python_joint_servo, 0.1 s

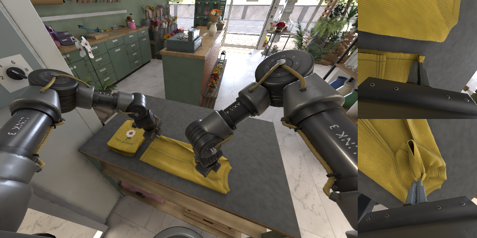R joints 105 -4 -124 122 -71 -10 -19, 419 -103 851, 24 -21 -95, 74 -59 32, 2. L joints 96 25 -120 99 -50 -16 54, 594 173 829, 34 -11 -94, 89 -28 35, 4. Torso joints 702. Base. Camera 133 8 1404, 73 7 -68, 10 -100 0
right.servo_j([1.825, -0.075, -2.162, 2.128, -1.231, -0.182, -0.332])
right.gripper.move(0.002)
left.servo_j([1.672, 0.436, -2.094, 1.720, -0.869, -0.271, 0.934])
left.gripper.move(0.004)
torso.move(0.702)
base.move(0.000, 0.000, 0.000)

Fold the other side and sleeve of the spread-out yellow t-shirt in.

right.servo_j([1.808, -0.108, -2.196, 2.115, -1.212, -0.199, -0.268])
right.gripper.move(0.004)
left.servo_j([1.666, 0.446, -2.096, 1.737, -0.857, -0.297, 0.935])
left.gripper.move(0.005)
base.move(0.000, 0.000, 0.001)
